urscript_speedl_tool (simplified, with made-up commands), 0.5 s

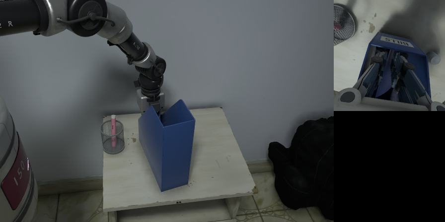R -34 785 827, 0 100 0, 94 0 35, 15. Camera 872, 2 65 76, 100 -3 0

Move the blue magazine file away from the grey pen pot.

speedl(in_tool([-0.005, 0.005, -0.081, 0.01, 0.00, 0.00]), a=5)
rq_move(224)
